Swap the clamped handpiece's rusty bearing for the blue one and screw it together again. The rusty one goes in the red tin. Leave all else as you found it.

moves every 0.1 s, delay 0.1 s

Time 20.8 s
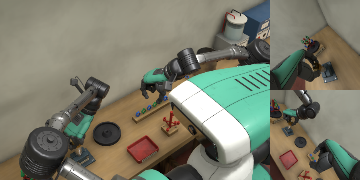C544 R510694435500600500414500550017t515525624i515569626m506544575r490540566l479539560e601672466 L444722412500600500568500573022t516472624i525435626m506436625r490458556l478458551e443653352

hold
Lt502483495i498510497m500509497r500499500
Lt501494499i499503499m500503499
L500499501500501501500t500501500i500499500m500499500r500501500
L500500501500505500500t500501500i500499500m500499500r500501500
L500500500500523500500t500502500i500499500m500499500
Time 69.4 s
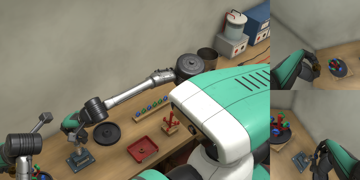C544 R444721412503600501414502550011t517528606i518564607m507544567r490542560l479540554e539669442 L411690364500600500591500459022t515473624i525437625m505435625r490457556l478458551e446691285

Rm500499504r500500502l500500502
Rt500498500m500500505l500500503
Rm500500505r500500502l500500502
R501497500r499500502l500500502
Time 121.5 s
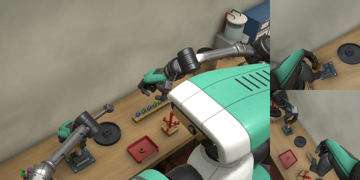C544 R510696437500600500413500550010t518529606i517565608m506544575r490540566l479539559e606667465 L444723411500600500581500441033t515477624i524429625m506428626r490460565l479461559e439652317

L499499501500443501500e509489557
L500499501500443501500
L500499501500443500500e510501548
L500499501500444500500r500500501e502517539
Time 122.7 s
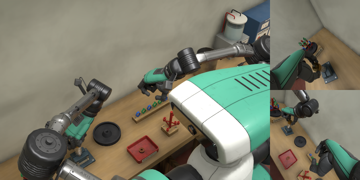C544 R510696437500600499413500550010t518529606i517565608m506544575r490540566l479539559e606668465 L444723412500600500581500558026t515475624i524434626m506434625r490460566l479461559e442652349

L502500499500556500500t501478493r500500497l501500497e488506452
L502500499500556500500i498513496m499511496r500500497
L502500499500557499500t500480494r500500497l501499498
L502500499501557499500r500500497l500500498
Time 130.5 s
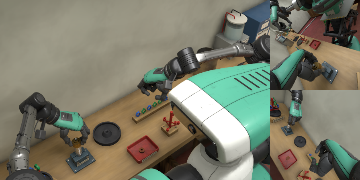C544 R510696437500600499413501550010t518529606i517565608m506544575r490540566l479539559e606667465 L443723412500600501402500481021t521471624i523433625m505436624r490457556l478459551e434664330

hold
Lt493469487
Lt495478492i499514496m501508496
L501499497t498493498i500504499m500502499
L501499498t500501500i500499500m500499500
Lt500501500i499499500m500499500
Lt500502500i499498500m500499500
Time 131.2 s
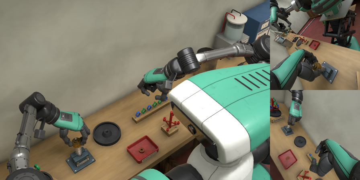C544 R510696437500600499413500550010t518529606i517565608m506544575r490540566l479539559e606667465 L443723412500600500402500482023t521472624i523432626m505435625r490457556l478459551e434664331

Lt500502500i500497500m500498500
L500499500500500500500t499507500i500494500m500494500r500501502l500500502
Lt497509500i501492500m501489500r500502504l500501503
L500497500t496507500i501495500m501491500r500503505
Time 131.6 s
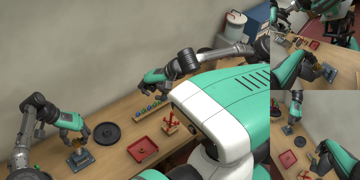C544 R510696437500600499413500550010t518529606i517565608m506544575r490540566l479539559e606667464 L443723412500600500402500482031t521476624i523428626m505431625r490457556l478459551e434664331

L500490500t496504500m501496500r500501506l501502505
L500482500r500500504l500500503
L501476500t498501500r500499503l500500503
L501472499500499500500t499500500r500500502
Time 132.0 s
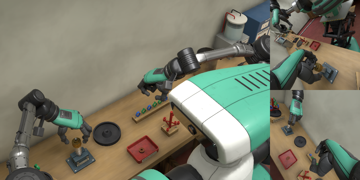C544 R510696437500600499413500550010t518529606i517565608m506544575r490540566l479539559e606667465 L443719412500600500402500482044t516483624i524423626m506423625r490459563l478461557e434663331

L503467495500496500500r500500502l501500502
L506465490500493500500
L510467483500489500500r500501501e502496473
L512471478500485500500l500501501e502501466
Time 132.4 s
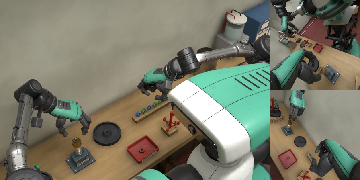C544 R510696437500600499413500550010t518529606i517565608m506544575r490540566l479539559e606667465 L444706410500600500403500477044t515483624i524423626m506423625r490459565l479460559e435659327

L513473476499483500500e503504463
L514474477500483500500
L512478480500486500500
L509484484500489499500
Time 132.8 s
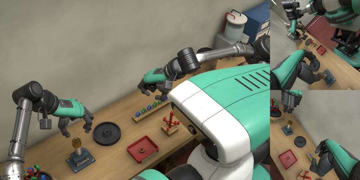C544 R510695437500600499413500550010t518529606i517565608m506544575r490540566l479539559e606667464 L449694401500600501411500455044t515483624i524423626m506423625r490460566l478461560e437660312

L505491492
L502497498499498500500
L500499500499500500500
hold
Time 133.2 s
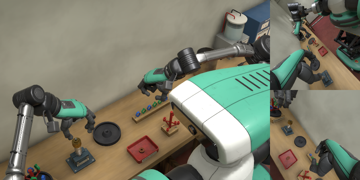C544 R510696437500600499413500550010t518529606i517565608m506544575r490540566l479539559e606667464 L452689396500600500416500446044t515483624i524423626m506423625r490460566l478461560e438662306

hold
hold
hold
hold
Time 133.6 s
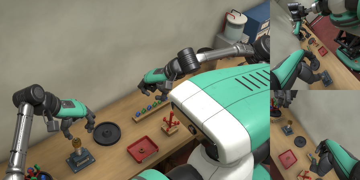C544 R510696437500600500413500550010t518529606i517565608m506544575r490540566l479539559e606667464 L452689396500600500416500446044t515483624i524423626m506423625r490460566l478461560e438661306

hold
hold
hold
hold
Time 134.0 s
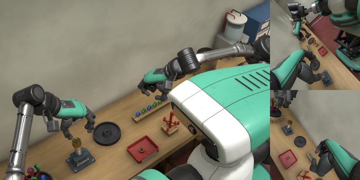C544 R510696437500600499413500550010t518529606i517565608m506544575r490540566l479539559e606667465 L452689396500600500416500446044t515483624i524423626m506423625r490460566l478461560e438661306

done
